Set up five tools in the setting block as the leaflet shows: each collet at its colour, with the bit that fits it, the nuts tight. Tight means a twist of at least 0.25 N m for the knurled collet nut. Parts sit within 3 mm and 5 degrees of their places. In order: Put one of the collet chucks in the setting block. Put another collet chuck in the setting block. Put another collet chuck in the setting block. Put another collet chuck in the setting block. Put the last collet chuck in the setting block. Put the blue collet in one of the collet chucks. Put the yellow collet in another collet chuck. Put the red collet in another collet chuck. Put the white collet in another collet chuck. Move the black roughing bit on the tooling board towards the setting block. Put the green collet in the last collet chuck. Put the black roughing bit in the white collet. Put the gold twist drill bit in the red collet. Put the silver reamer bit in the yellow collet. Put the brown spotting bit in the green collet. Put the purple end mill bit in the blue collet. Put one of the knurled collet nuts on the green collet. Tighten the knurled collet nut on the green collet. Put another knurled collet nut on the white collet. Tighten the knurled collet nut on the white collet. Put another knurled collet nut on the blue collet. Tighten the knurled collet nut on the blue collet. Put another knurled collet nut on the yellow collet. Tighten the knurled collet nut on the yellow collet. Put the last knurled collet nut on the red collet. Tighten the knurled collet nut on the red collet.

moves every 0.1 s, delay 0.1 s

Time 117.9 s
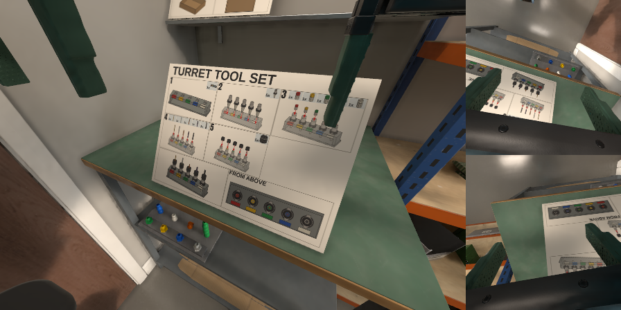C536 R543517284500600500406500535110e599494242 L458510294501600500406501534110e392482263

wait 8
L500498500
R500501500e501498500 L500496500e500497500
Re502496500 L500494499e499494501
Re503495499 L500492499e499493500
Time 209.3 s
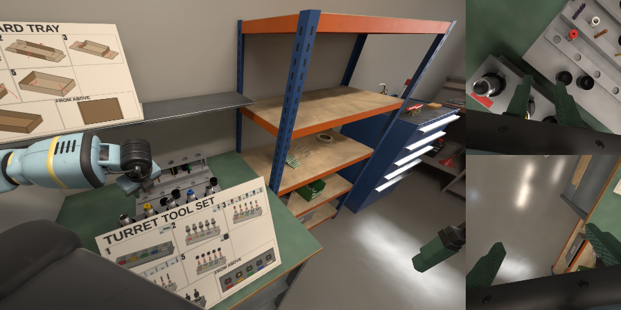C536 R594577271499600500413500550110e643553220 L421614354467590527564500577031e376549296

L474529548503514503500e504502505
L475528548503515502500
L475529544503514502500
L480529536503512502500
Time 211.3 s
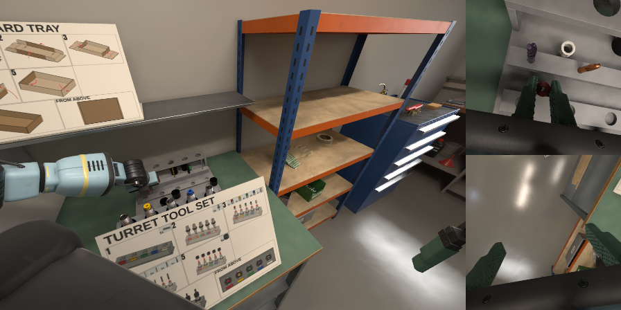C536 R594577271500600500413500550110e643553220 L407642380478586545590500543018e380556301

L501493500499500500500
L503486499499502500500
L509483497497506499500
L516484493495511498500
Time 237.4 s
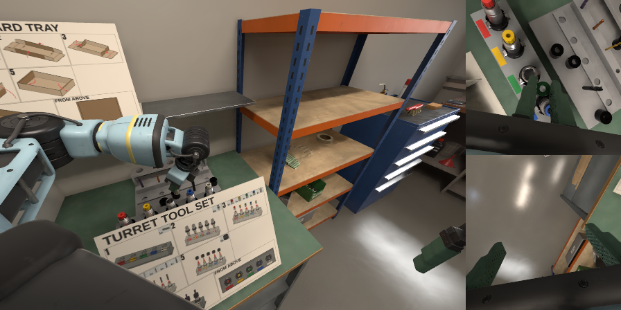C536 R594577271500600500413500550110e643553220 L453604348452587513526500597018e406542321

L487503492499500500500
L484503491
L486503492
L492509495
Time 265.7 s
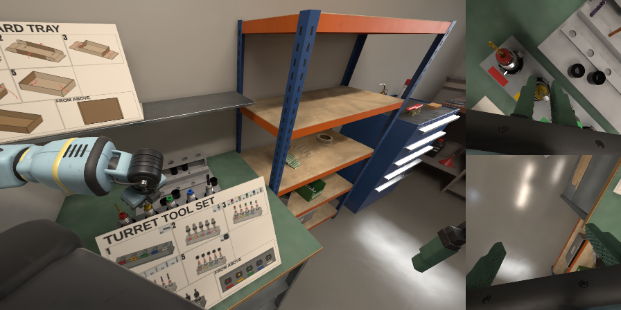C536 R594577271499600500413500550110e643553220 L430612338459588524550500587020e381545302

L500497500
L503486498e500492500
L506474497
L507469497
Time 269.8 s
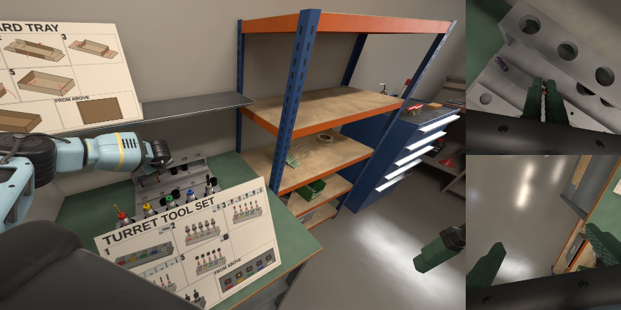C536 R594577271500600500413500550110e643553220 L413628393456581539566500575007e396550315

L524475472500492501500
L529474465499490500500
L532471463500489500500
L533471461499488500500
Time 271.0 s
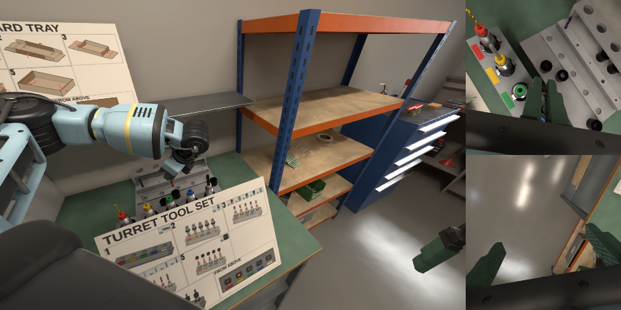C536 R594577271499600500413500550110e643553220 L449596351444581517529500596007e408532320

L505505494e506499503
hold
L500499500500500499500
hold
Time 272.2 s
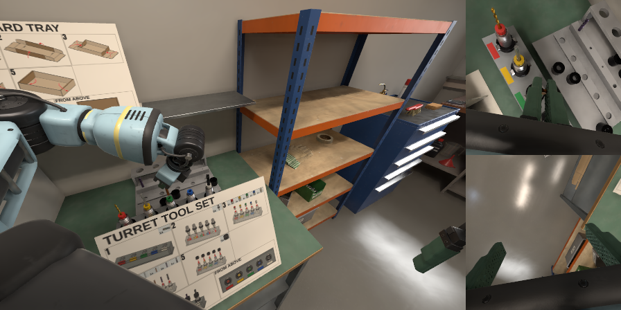C536 R594577271500600500413500550110e643553220 L446599345444581516526500597007e405532318

L501507501
L500505500
L500504500
L500503500
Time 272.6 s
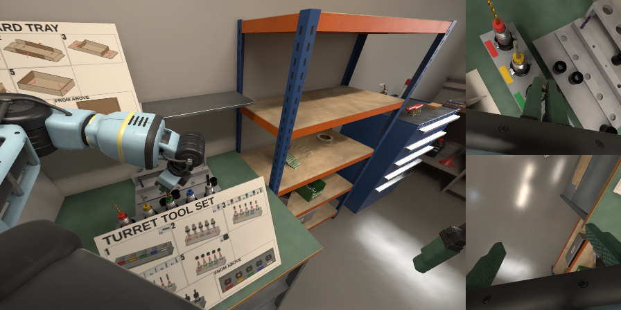C536 R594577271500600500413500550110e643553220 L446602344443581515526500597007e406533319

hold
hold
hold
hold
hold
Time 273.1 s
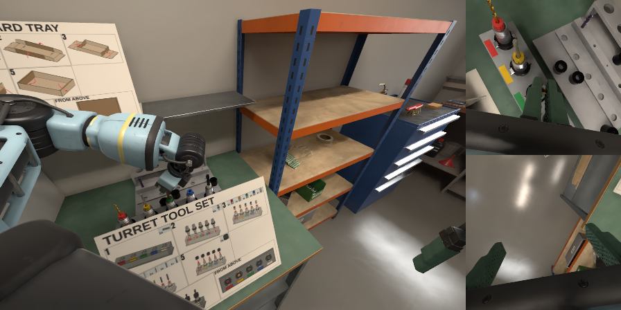C536 R594577271500600500413500550110e643553220 L446603344443581515526500597007e406534319

L501499500
hold
hold
hold
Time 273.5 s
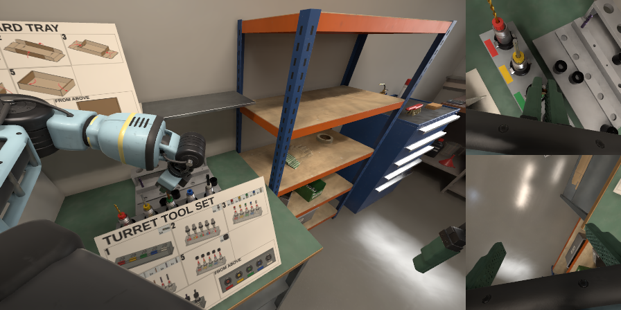C536 R594577271500600500413500550110e643553220 L446603344443581515526500597007e406533319

L500505500
L500511499
L500515500
L500515500
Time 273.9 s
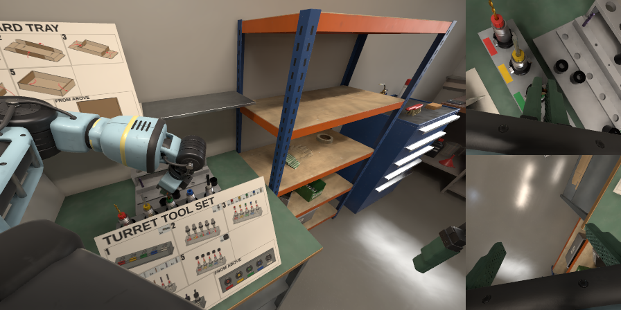C536 R594577271500600500413500550110e643553220 L446606344443581516526500597007e406534319

L500512500
L500509500
L500505500
L500502500
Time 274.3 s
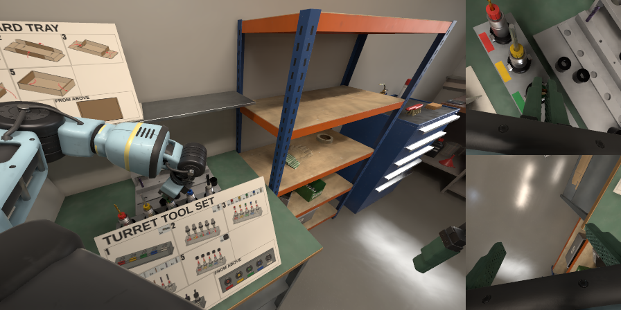C536 R594577271500600500413500550110e643553220 L446611344443581515526500597007e407537320

hold
hold
L500500500500500500515
hold
hold
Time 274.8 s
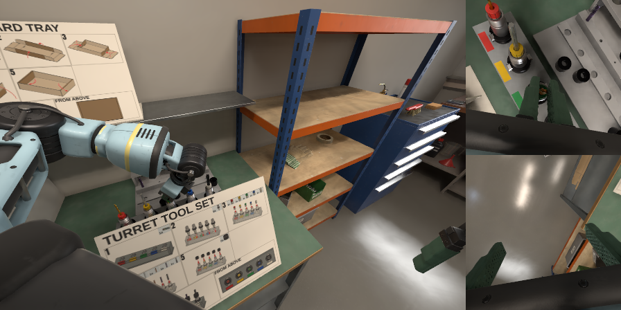C536 R594577271500600500413500550110e643553220 L446611344443581515526500597019e407537320

hold
L500498499
L500489499e500491498
L500479500
L500478501
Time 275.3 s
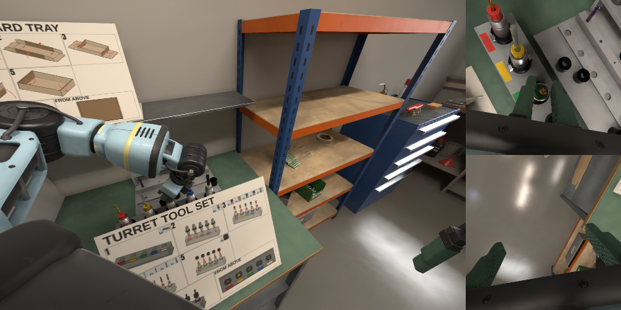C536 R594577271500600500413500550110e643553220 L446609344443581515526500597022e407536320

L497484501500500500503
L492489505500501501500
L487493509500502502500
L481501514500503502500
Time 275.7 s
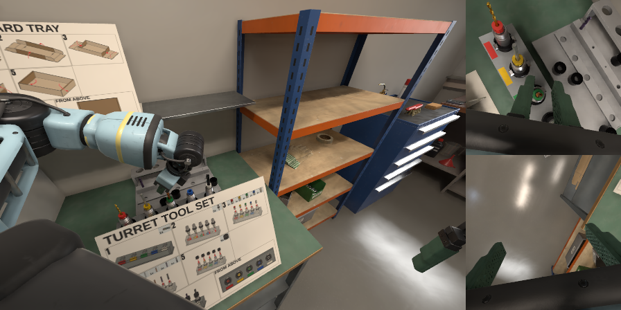C536 R594577271499600500413500550110e643553220 L445601345443581516527500596025e404533318

L476508519501505501500
L469514526501507501500
L464519531501508501500e481508489
L460523534501509501500
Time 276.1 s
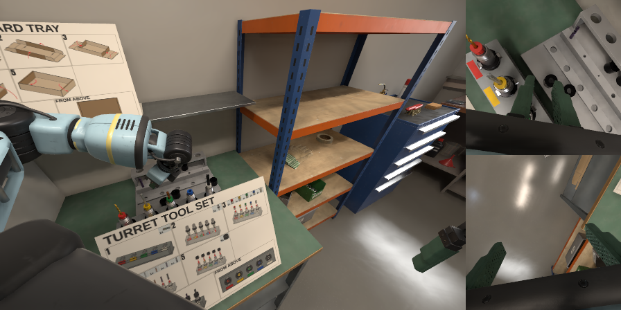C536 R594577271499600500413500550110e643553220 L434604354443579521534500594025e398535315

L460523536501510501500e480518488
L459525536500509501500e482523489
L459525536501509500500e485521490
L461523536501509499500
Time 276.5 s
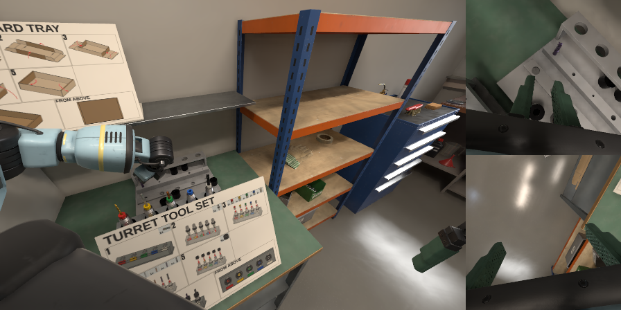C536 R594577271499600500413500550110e643553220 L416615369445578528546501589025e390542310

L465521533500508498500
L473520526499505497500
L482519518499503497500
L492511509
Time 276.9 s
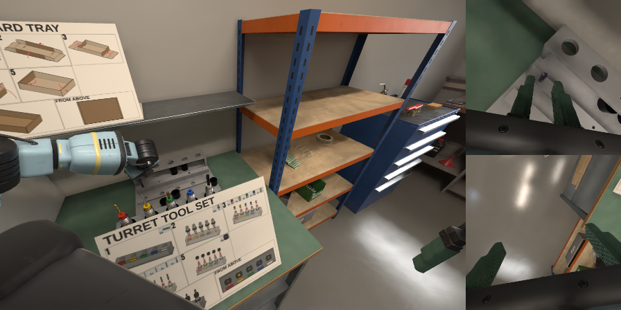C536 R594577271500600500413500550110e643553220 L401624382450580533555500584025e387547308

L498503503
hold
hold
L498510500
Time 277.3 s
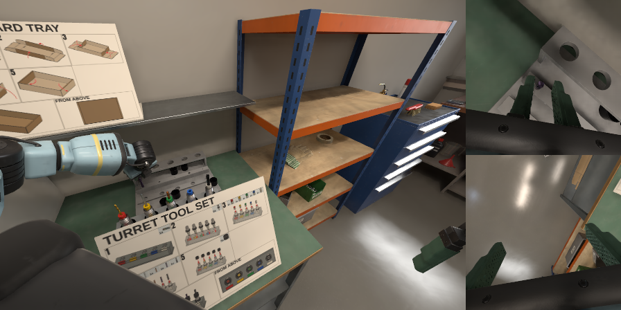C536 R594577271500600500413500550110e643553220 L398627385451581533556500583025e387548308

L495519501
L494523502
L495522503
L497515502
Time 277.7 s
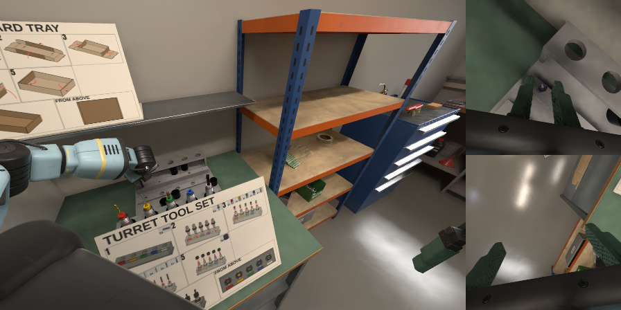C536 R594577271500600500413500550110e643553220 L397633385451581533556500583025e389551309

L498506501500501500475
L499501501
hold
hold
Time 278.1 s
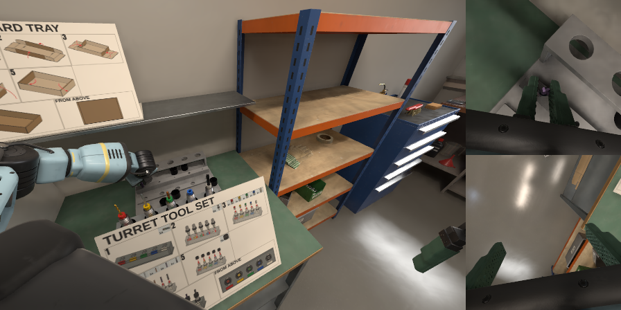C536 R594577271500600500413500550110e643553220 L396637386451581534557500582009e390553310

L501499500
L501490500
L500480500
L501476499
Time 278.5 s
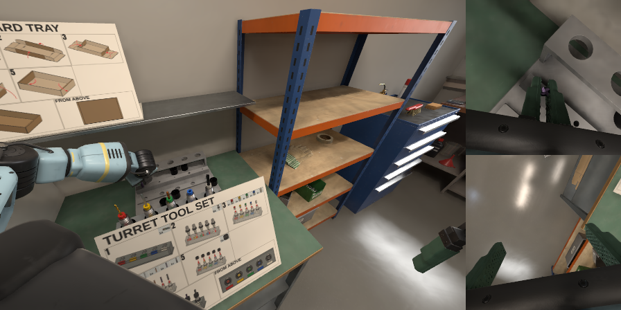C536 R594577271499600500413500550110e643553220 L396636386451581534557500582009e389552310

L504480498500499500500e497490497
L511483494501498501500
L520483490501498503500
L529483485501497503500
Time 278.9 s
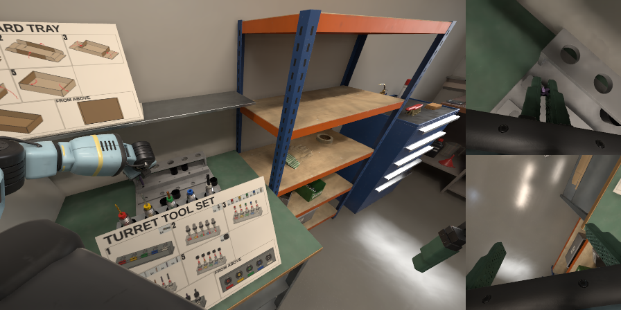C536 R594577271500600500413500550110e643553220 L398627385451580534556499583009e387548308

L537480482501496502500
L543477479500495501500e514490511
L547476478500494501500e519488514
L548476478500493501500e521489515
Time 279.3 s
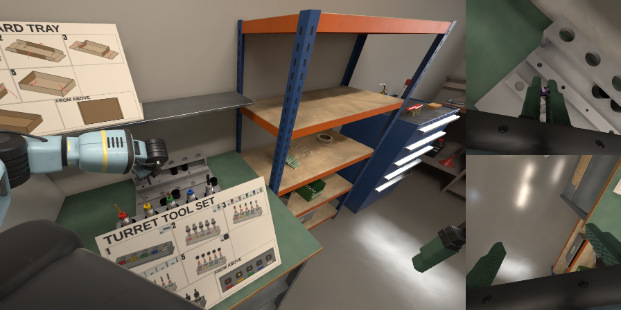C536 R594577271500600500413500550110e643553220 L416617376446578532550500587009e393544313

L548477478499493500500e524490516
L548477477499494500500e527489516
L548476478499494500500e531489516
L549477478499493499500e533490515
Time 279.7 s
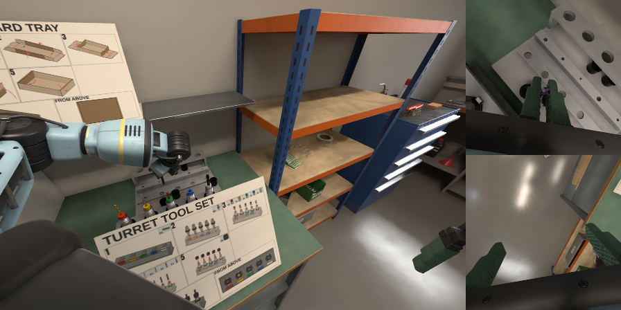C536 R594577271500600500413500550110e643553220 L437606366443578527542500591009e404539319

L549478477499493499500e536484514
L549480477499494499500e541474511
L548482478499494498500e543472508
L542484481499494498500e539474504
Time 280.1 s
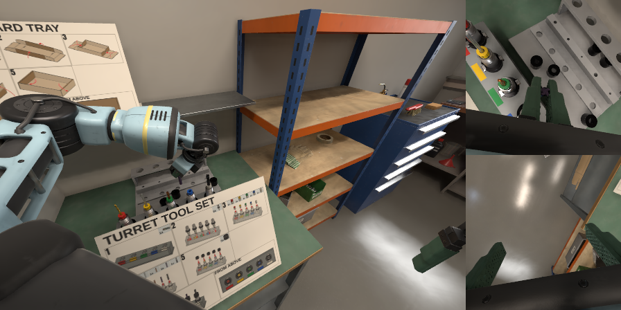C536 R594577271500600500413500550110e643553220 L456598358442579521534500594009e417533323

L534491483499495498500e532483503
L525498488499497498500e523493502
L516505493499498499500
L508505497
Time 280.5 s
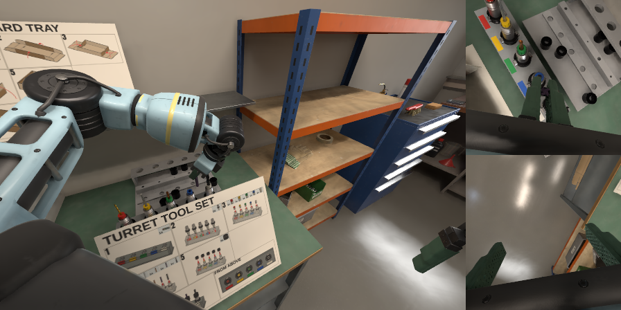C536 R594577271499600500413500550110e643553220 L471594350443581516527500596009e431525325

L503504498
hold
hold
L492500502
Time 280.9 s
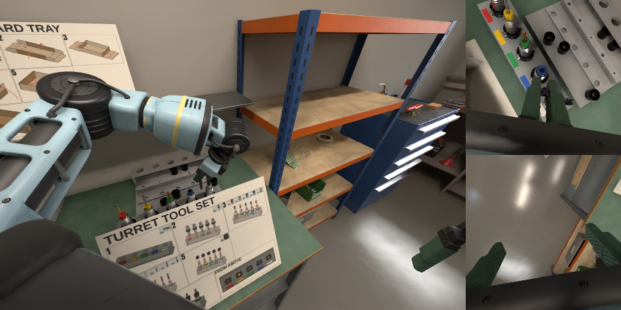C536 R594577271499600500413500550110e643553220 L474596350443581515526500596009e433526326

L485501505
L482502505
L482502505501499500500
L482502505
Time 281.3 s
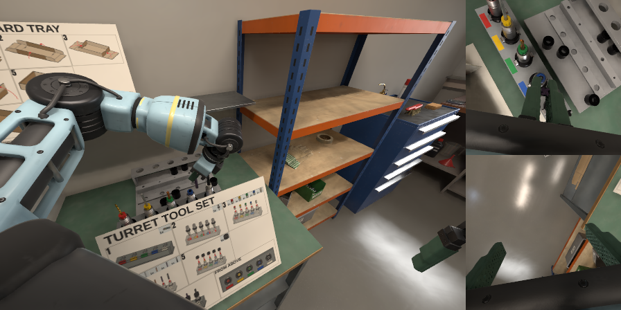C536 R594577271500600500413500550110e643553220 L468596351443581515526500597009e427527325

L484503505
L490509503
L497514501
L500513500
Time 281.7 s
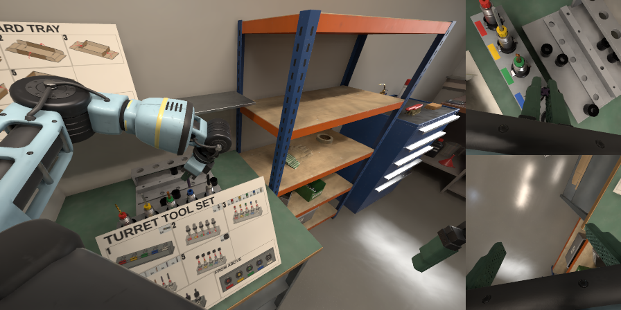C536 R594577271500600500413500550110e643553220 L462598353443581515526500597009e423528324

L500508500
L500505500
L500504500
L500503500
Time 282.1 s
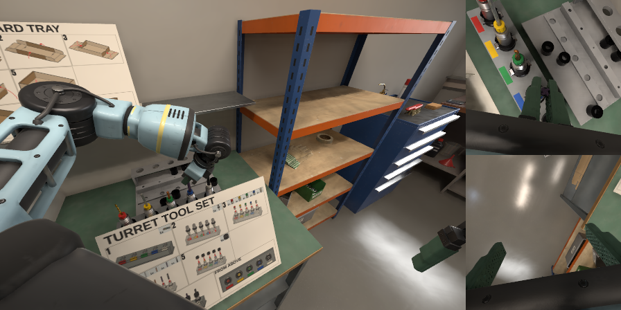C536 R594577271500600500413500550110e643553220 L462602353443581515526500597009e424530325

hold
hold
hold
L500505500
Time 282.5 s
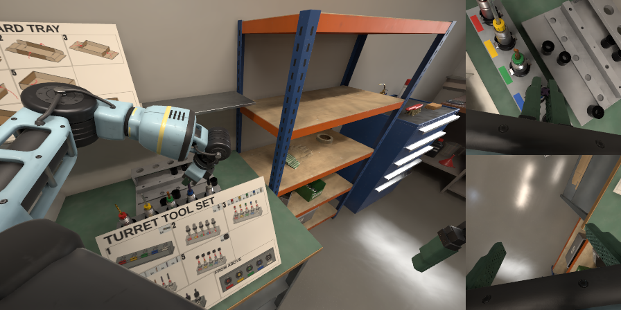C536 R594577271500600500413500550110e643553220 L462603353443581515526500597009e424531325

L500511500
L500514500
L500514500
L501513500
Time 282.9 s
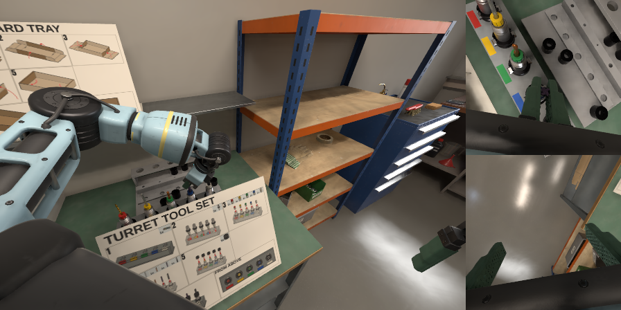C536 R594577271500600500413500550110e643553220 L462608353443581515526500597009e424533326

L501510500
hold
L500501500
hold
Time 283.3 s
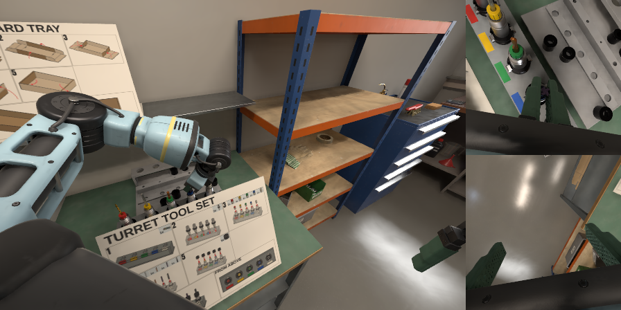C536 R594577271500600500413500550110e643553220 L462611353443581515526500597009e425535326

hold
L500500500500500500515
hold
hold
hold
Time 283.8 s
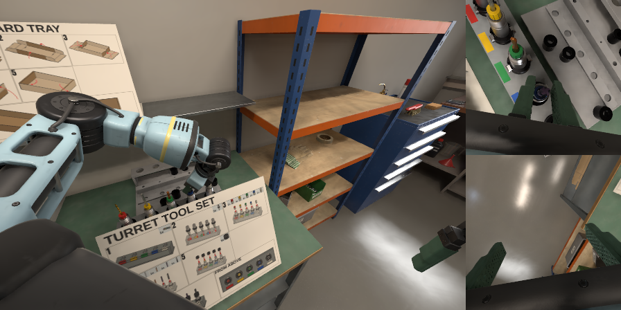C536 R594577271500600500413500550110e643553220 L462611353443581515526500597024e425535326

L500493500
L500480500e497487497
L500472501500501500525e496483496
L500473502500502500500e495485496
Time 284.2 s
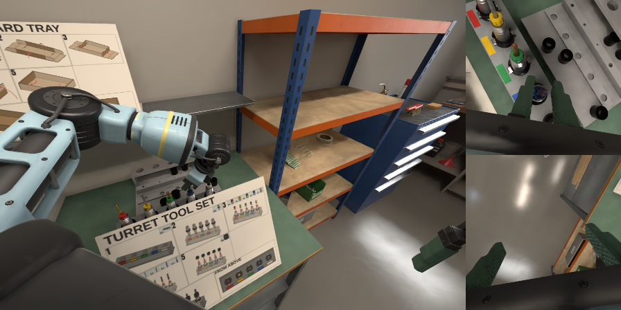C536 R594577271499600500413500550110e643553220 L462606353443581516526500597031e424532325

L501479510499506498500
L503486521499511496500
L508498532497518494500
L513514540495524492500
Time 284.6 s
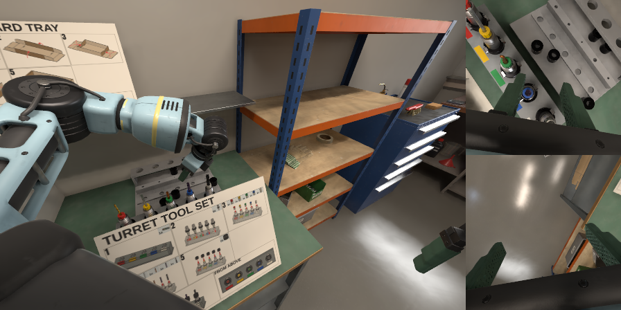C536 R594577271500600500413500550110e643553220 L463597359449583521538500592049e421527324

L517527544493529490500
L519535545492532489500e500520504
L520541542491533490500e505524505
L520545537492533492500e511528506
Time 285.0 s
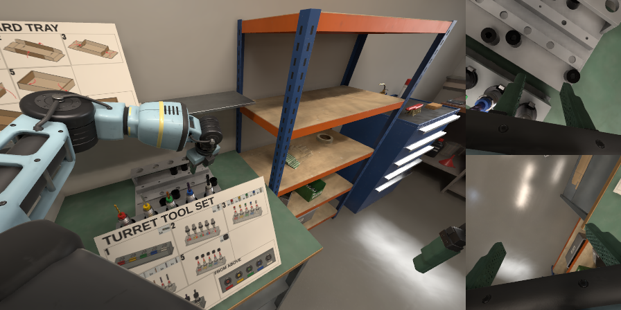C536 R594577271500600500413500550110e643553220 L470610378473592528574501567049e421534325

L519548531493531494500
L518547526495529496500
L514544519497523498500
L509536514498515498500
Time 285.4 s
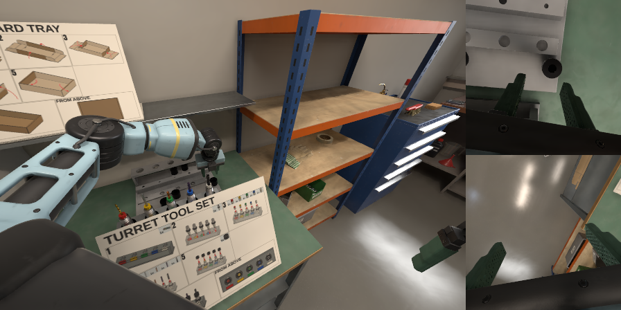C536 R594578271500600500413500550110e643553220 L478630391491596526596501529049e428547328

L505525509499508499500
hold
hold
L500500500
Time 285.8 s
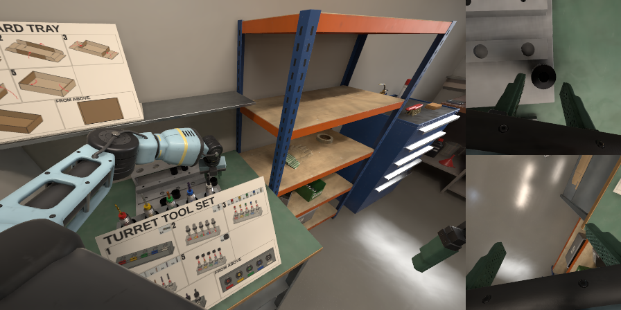C536 R594577271500600500413500550110e643553220 L480638394495597525598500519049e433555329

hold
L499505502
L499512504
L499518505
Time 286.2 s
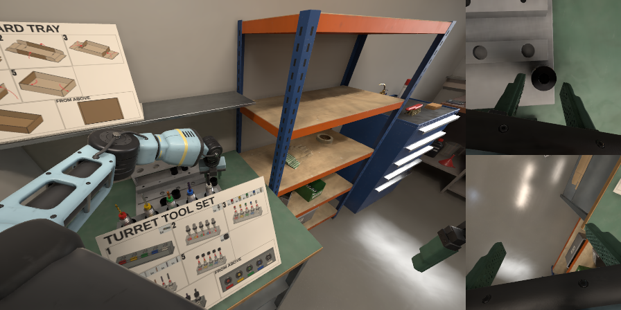C536 R594577271500600500413500550110e643553220 L479640395495597525598500519049e433556329

L499518505
L499514505
L500508503
L500503501500500500460
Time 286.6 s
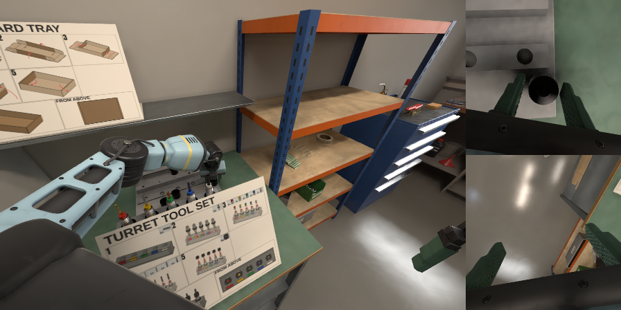C536 R594577271500600500413500550110e643553220 L479647397495597525598500519049e437561328

L500501500500500500460
L500500500500500500460
L500500500500500500464
hold
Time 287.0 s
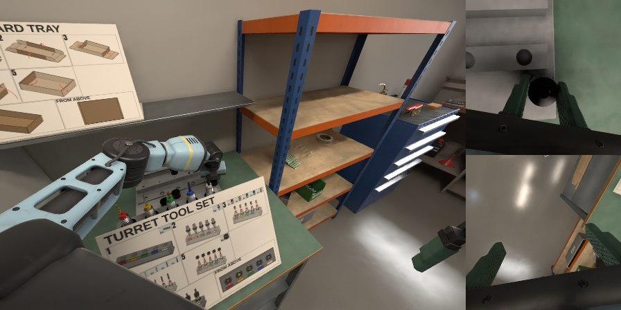C536 R594577271500600500413500550110e643553220 L479647397495597525598500519036e438562328

hold
L499495499
L498486498
L496478494
L492475487500501500500
L485472479500503500500
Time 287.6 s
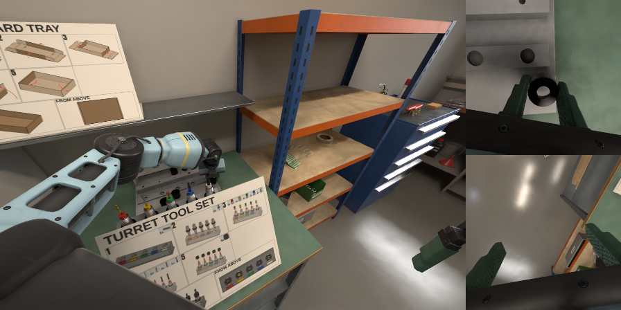C536 R594577271499600500413500550110e643553220 L478642396495597525598500519036e434558328

L479467472500503500500e456470492
L476463468500503500500
L475463465500503500500
L475462465500503500500
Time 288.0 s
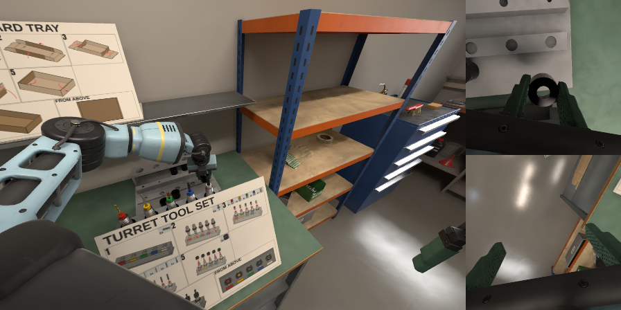C536 R594577271499600500413500550110e643553220 L469625382496596527599500514036e411543323

L474463464499504500500
L474463463499504500500
L476464463500504500500e462488472
L478466461500504501500
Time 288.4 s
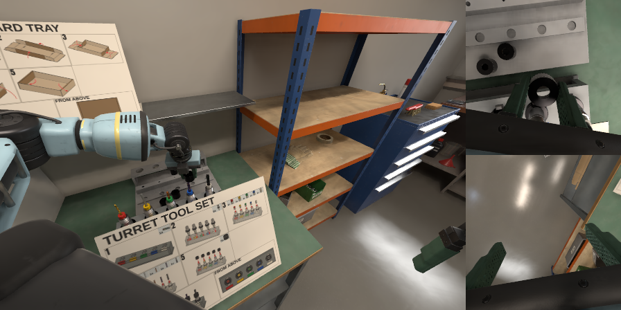C536 R594577271499600500413500550110e643553220 L459611368498596527600500509036e396539314

L480470457499504501500
L483478457499504500500
L488486461499504500500
L493496468499503501500
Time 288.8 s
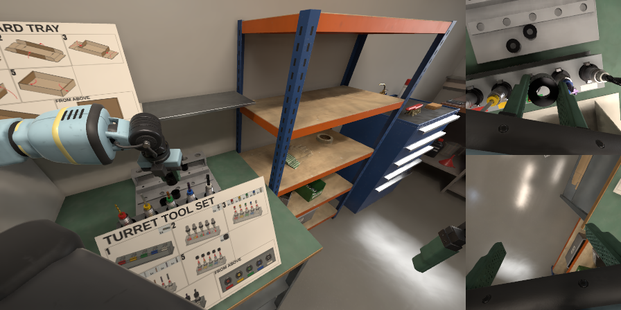C536 R594577271499600500413500550110e643553220 L450598351500596527600500503036e381538302

L496506478499502501500
L498508488499501500500
L499504495
hold
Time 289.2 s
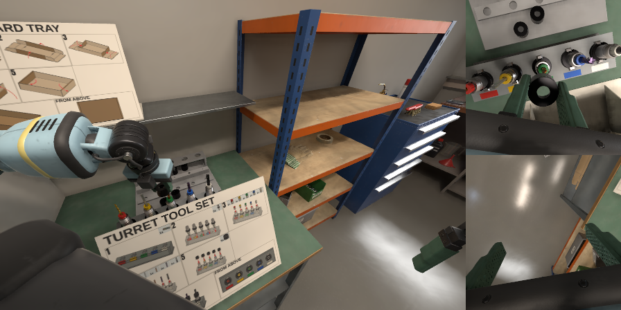C536 R594577271499600500413500550110e643553220 L448599340500596526600500500036e377541296

L500500500
hold
hold
L500502510
L501506519
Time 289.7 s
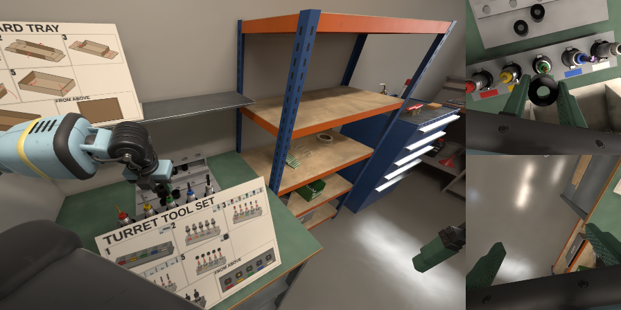C536 R594577271500600500413500550110e643553220 L448600341500597526600500500036e377541296

L501513514e506498507
L501520505e503501504
L500523501e502504503
L500523499
